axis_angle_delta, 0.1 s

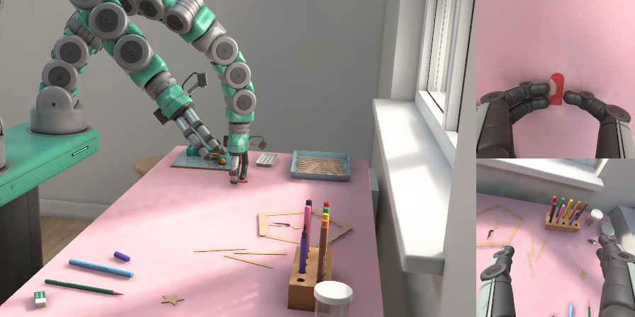R 662 -300 236, 72 -10 -69, 10 -96 24, 126, tips 0 -75 146, 12 74 147, -12 74 147. L 590 235 -2, 0 0 -100, 2 -100 0, 18, tips 0 19 129, 12 -16 130, -12 -16 130. Camera 956 -1428 545, -21 94 -27, 97 22 3

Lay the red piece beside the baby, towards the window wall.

right position: 0.0 0.0 0.0; gripper: 12.6; thumb: 0.0 0.1 0.0; index: 0.0 0.1 0.0; middle: 0.0 0.0 0.0
left position: 0.0 0.0 -0.3; rotation: -0.32 -0.58 -0.75 0.1; gripper: 1.2; thumb: 0.0 -0.2 0.1; index: 0.0 0.4 0.1; middle: 0.0 0.4 0.1
